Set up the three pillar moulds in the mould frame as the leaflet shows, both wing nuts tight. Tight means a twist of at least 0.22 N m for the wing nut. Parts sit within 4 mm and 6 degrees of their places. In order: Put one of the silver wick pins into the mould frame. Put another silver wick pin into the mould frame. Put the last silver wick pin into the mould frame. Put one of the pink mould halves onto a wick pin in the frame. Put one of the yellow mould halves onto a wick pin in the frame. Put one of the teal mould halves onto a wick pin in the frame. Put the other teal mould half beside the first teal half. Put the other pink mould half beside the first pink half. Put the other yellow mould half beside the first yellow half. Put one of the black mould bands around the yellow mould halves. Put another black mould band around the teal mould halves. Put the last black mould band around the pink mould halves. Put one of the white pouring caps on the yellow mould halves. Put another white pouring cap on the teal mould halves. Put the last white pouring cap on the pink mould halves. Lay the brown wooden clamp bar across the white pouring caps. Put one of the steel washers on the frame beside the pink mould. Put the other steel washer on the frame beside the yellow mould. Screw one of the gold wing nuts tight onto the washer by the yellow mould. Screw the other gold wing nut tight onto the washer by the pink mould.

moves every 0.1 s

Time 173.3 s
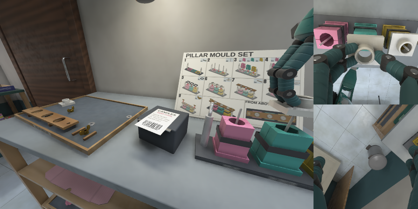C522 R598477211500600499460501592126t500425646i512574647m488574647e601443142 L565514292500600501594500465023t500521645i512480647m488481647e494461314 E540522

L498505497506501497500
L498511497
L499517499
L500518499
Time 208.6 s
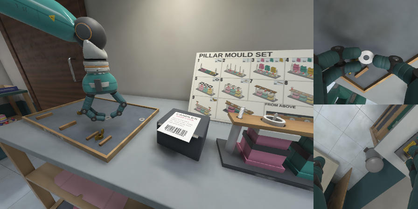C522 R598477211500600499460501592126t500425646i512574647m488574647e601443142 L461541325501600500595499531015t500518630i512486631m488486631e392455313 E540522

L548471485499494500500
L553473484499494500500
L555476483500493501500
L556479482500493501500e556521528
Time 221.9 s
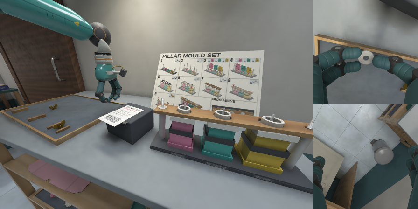C522 R598477211500600499460501592126t500425646i512574647m488574647e601443142 L455535352500600500474500403015t500518629i512486631m488486631e393458315 E540522

L559479486499501500500
L562486485500502500500
L562489485500502500500
L562492483e550519523
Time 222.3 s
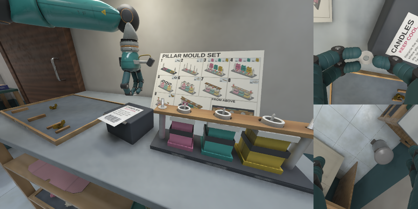C522 R598477211500600499460501592126t500425646i512574647m488574647e601443142 L481528346500600500472500404015t500518629i512486631m488486631e409469325 E540522

L562493480500501500500e553514519
L561493477500502500500
L559492474
L557493471500502499500
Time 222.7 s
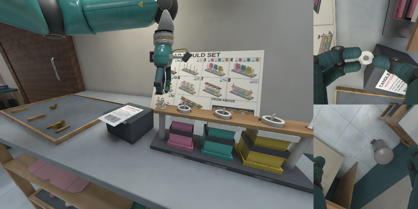C522 R598477211500600499460501592126t500425646i512574647m488574647e601443142 L508524335499600500470500405015t500518629i512486631m488486631e434474332 E540522

L556493468500502499500
L553493465
L553492463500501500500
L551492461500502500500
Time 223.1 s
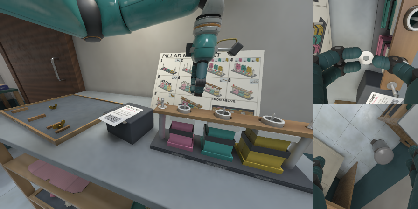C522 R598477211500600499460501592126t500425646i512574647m488574647e601443142 L532521320499600500468500405015t500518629i512486631m488486631e459476330 E540522

L549493459500502499500
L548493458500502499500
L547494458
L544495460500501500500
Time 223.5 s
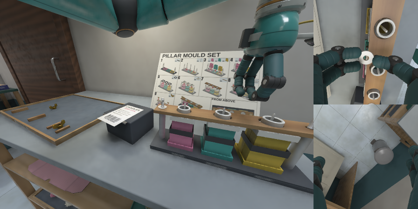C522 R598477211500600499460501592126t500425646i512574647m488574647e601443142 L553518301500600500466500406015t500518629i512486631m488486631e483474321 E540522

L539496465500501500500
L527499476500501499500
L514503487
L505503496
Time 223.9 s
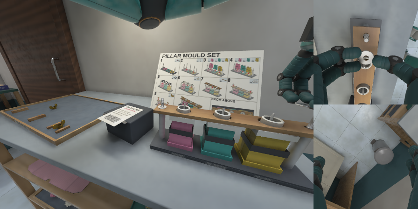C522 R598477211500600499460501592126t500425646i512574647m488574647e601443142 L565518290500600500464500407015t500518629i512486631m488486631e495472313 E540522

hold
L500500500
hold
L501500500
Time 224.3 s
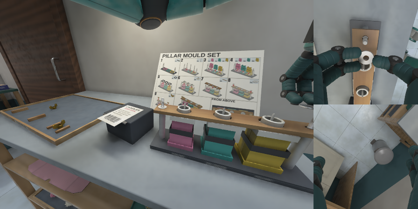C522 R598477211500600499460501592126t500425646i512574647m488574647e601443142 L566518289500600500464500407015t500518629i512486631m488486631e495472312 E540522

L506502499
L511503497
L511504497
L509503498
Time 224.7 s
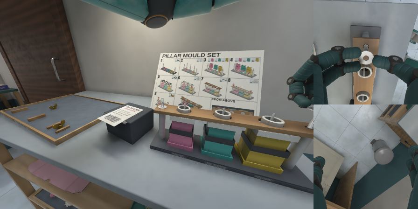C522 R598477211500600499460501592126t500425646i512574647m488574647e601443142 L570519288500600500465500407015t500518629i512486631m488486631e498473310 E540522

L504503499
L501504500
L500505500
L500505500
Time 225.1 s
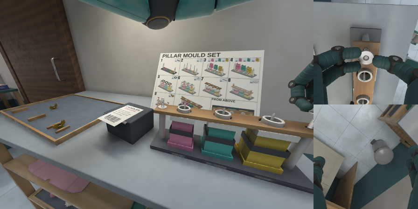C522 R598477211500600499460501592126t500425646i512574647m488574647e601443142 L570521288500600500464500407015t500518629i512486631m488486631e499473309 E540522

hold
L500501500
hold
hold
L500506500
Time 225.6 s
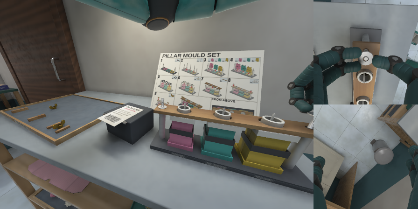C522 R598477211500600499460501592126t500425646i512574647m488574647e601443142 L570522288500600500464500407014t500518629i512486631m488486631e499474309 E540522

L500511500
L499513500
L499511500
L500507500
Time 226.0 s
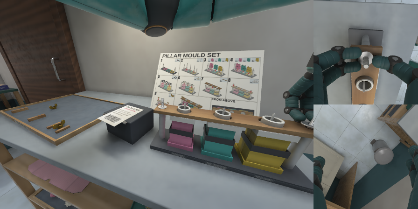C522 R598477211500600499460501592126t500425646i512574647m488574647e601443142 L570527288500600500464500407014t500518629i512486631m488486631e499476309 E540522

hold
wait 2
L500499501t500498499i500502499m500502499
Lt500499500i500501500m500501500
L500499500t500502500i500498500m500498500
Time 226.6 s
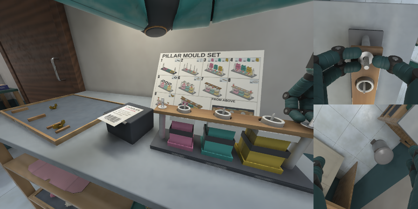C522 R598477211500600499460501592126t500425646i512574647m488574647e601443142 L570527288500600500464500407014t500518629i512486631m488486631e499477309 E540522

Lt500503500i500497500m500497500
Lt500505500i500495500m500495500
Li500494500m500494500
L500499500t500502500
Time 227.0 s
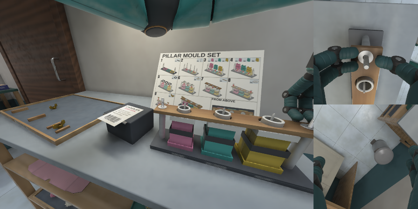C522 R598477211500600499460501592126t500425646i512574647m488574647e601443142 L570527288500600500464500407024t500522629i512481631m488481631e499476309 E540522

L500497500
L500491500
L500485500
L500482500
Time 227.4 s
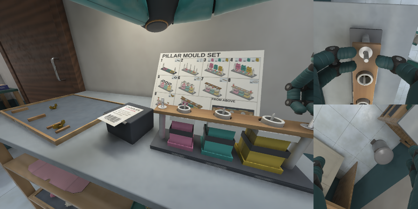C522 R598477211500600499460501592126t500425646i512574647m488574647e601443142 L570522288500600500464500407026t500522629i512479631m488479631e499474309 E540522

L500483500
L500490500
L500497500
L500500500
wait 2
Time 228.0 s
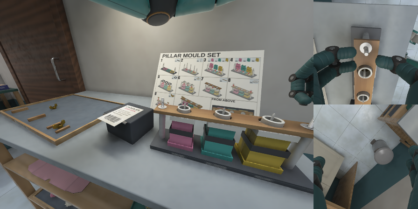C522 R598477211500600499460501592126t500425646i512574647m488574647e601443142 L570518288500600500464500407026t500522629i512479631m488479631e499472309 E540522

hold
Lt500502503i500498502m500498502
Lt500511511i500487511m500487511
Lt500532518i500467517m500467517
Lt500542514i500459514m500459514
Lt500539506i500464506m500464506
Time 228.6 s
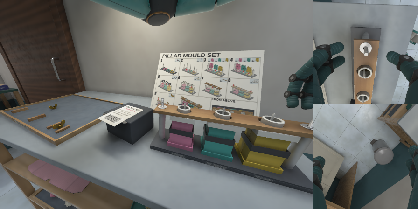C522 R598477211500600499460501592126t500425646i512574647m488574647e601443142 L570518288500600500464500407082t500550647i512451648m488451648e499472309 E540522

Lt500525499
Li500487498m500487498
hold
Lt500501499
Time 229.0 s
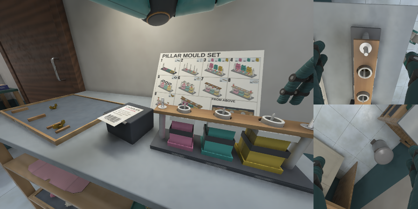C522 R598477211500600499460501592126t500425646i512574647m488574647e601443142 L570518288500600500464500407126t500575646i512428647m488428647e499472309 E540522

L497495501t500492499i500508499m500508499
L492487502500497501500t500488500i500511500m500511500
L479483505500493500500t500489500i500511500m500511500
L463484509500488500500t500491500i500511500m500511500e468488525
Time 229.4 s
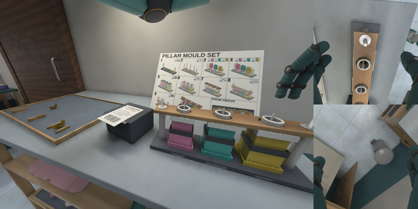C522 R598477211500600499460501592126t500425646i512574647m488574647e601443142 L566514289500600500469500405110t500564646i512437647m488437647e496470312 E540522

L450489513500483501500t500493500i500511500m500511500e456486530
L443493514500480501500t500494500i500511500m500511500e449484530
L440498514499480501500t500494500i500511500m500511500e445489527
L440499514499480501500t500494500i500511500m500511500
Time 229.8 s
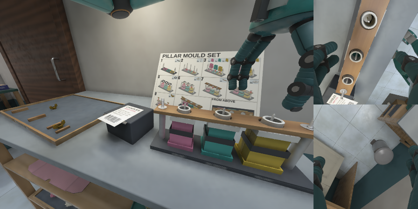C522 R598477211500600499460501592126t500425646i512574647m488574647e601443142 L542511296500600500497500400089t500556646i512450647m488450647e474464325 E540522

L441500514500480501500t500493500i500511500m500511500
L440502515500479501500t500492500i500511500m500511500
L440503515499479501500t500491500i500511500m500512500
L440504515499480501500t500491500i500512500m500512500
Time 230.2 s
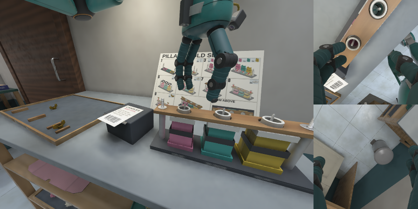C522 R598477211500600499460500592126t500425646i512574647m488574647e601443142 L516511302500600500528500404068t500547646i512463647m488463647e447463332 E540522

L440504515500480501500t500491499i500512499m500512499
L440504514500480501500t500491499i500513499m500513499
L441505514500480500500t500489500i500513500m500513500
L441506514500480501500t500488500i500505500m500505500
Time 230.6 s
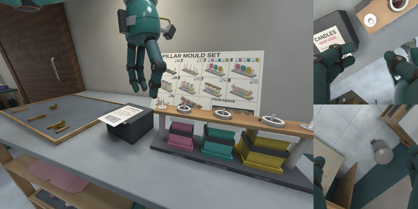C522 R598477211500600499460500592126t500425646i512574647m488574647e601443142 L489513309501600500556500417042t500536645i512477646m488477646e417459327 E540522

L441507515500480501500t500488500i500505500m500504500
L441507515500480500500t500488500i500503500m500503500
L440508514500480501500t500499500
L440509515500480501500t500496499i500506499m500506499
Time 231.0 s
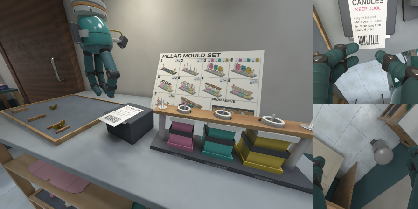C522 R598477211500600499460500592126t500425646i512574647m488574647e601443142 L463517316500600500578500438025t500523646i512482647m488482647e390446308 E540522

L441510515500480500500t500497500i500501500m500501500
L442512515500481500500t500494499i500503499m500502499e479472451
L443515514500481501500t500498500i500498500m500498500
L443518514501481501500t500499500i500500499m500501500
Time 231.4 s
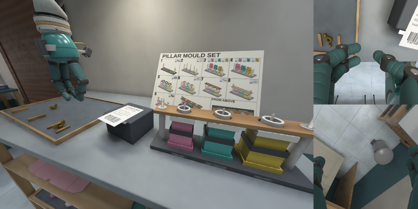C522 R598477211500600499460501592126t500425646i512574647m488574647e601443142 L438523323500600499593500464019t500520645i512485646m488484646e380434287 E540522

L446523513501482501500t500499501i500498501m500498501
L453529511501484501500
L465531508500489500500
L481529505500494500500t500499500
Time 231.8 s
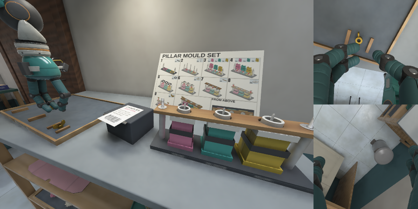C522 R598477211500600499460501592126t500425646i512574647m488574647e601443142 L418534328500600500599500486020t500519646i512482647m488483647e379430283 E540522

L493521502
hold
L500501500
hold
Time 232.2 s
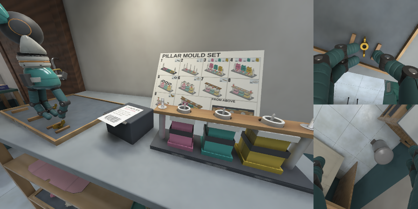C522 R598477211500600499460501592126t500425646i512574647m488574647e601443142 L416540328500600500599500488019t500519646i512482647m488483647e380432286 E540522

hold
L500506499500506500500t500497499i500503499m500502499
L500512499500512500500t500493498i500505499m500505499
L499514499500514500500t500497499i500502499m500502499
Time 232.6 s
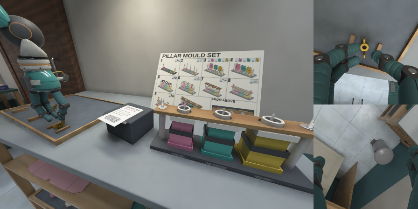C522 R598477211500600499460501592126t500425646i512574647m488574647e601443142 L416543328500600500598500480015t500516645i512484646m488484646e380433287 E540522

L499512499500513500500t500496499i500503499m500503499
L500507500500508500500t500502501i500499501m500499501
L500502500i500499501m500499501
hold
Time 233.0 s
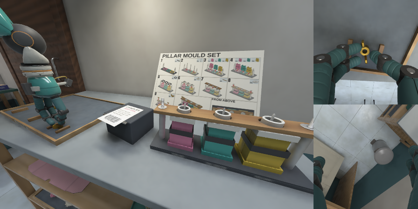C522 R598477211500600499460501592126t500425646i512574647m488574647e601443142 L415546328500600500595500468014t500516645i512485647m488485647e381434289 E540522

hold
L500503500
L500505500
L501505500
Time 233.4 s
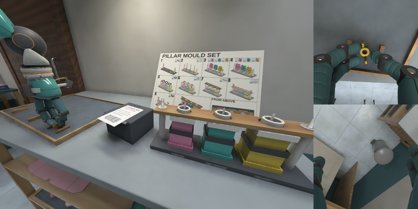C522 R598477211500600499460501592126t500425646i512574647m488574647e601443142 L416547328500600500595500468014t500516645i512485647m488485647e381435290 E540522

L501505500
L500504500
L499503500
L500502500
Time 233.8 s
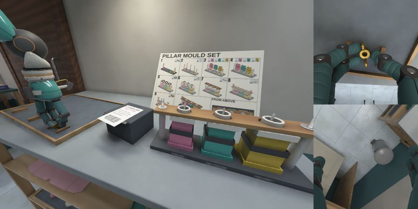C522 R598477211500600499460501592126t500425646i512574647m488574647e601443142 L415549328500600500595500468014t500515645i512485647m488485647e381435291 E540522

hold
hold
L501502500t500496501i500506500m500505500
hold
Lt500499501m500505500
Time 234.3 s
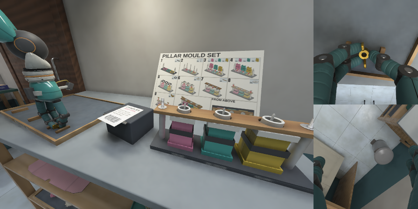C522 R598477211500600499460501592126t500425646i512574647m488574647e601443142 L416549328500600500595500468009t500513646i512487648m488488647e381436291 E540522

Lt500498499i500503499m500501499
Lt500495497i500505497m500503498
Lt500491496i500507497m500505498
Lt500490496i500508497m500506498
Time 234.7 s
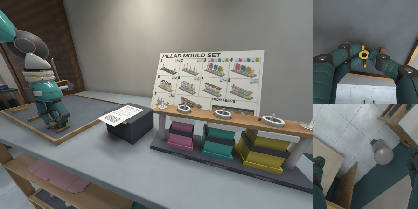C522 R598477211500600499460501592126t500425646i512574647m488574647e601443142 L416549328500600500595500468007t500512645i512487647m488488646e381436291 E540522

L500499500
L501491500t500492497e496498493
L505481499
L517471496501496500500
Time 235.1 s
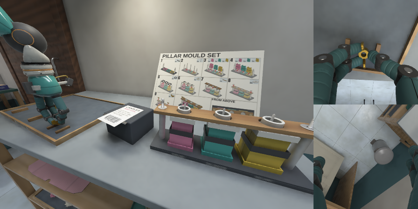C522 R598477211500600499460501592126t500425646i512574647m488574647e601443142 L418544327500600500595500469007t500512645i512487647m488489646e380435289 E540522

L531465492500492500500t500495498i500507498m500503499
L544466489500490500500
L553472487500488500500t500494497i500508497
L558478485499487500500t500493497m500504498
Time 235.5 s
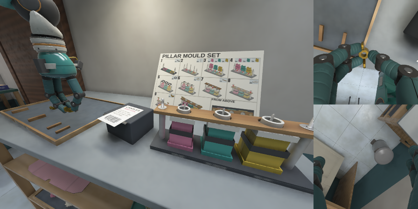C522 R598477211500600499460501592126t500425646i512574647m488574647e601443142 L438530322499600501599501484007t500512645i512487647m488489646e380434289 E540522

L560481484499486499500t500492496i500509496m500505498
L561484484499485499500t500492497
L561486484499485499500
L561488484500486500500i500508497
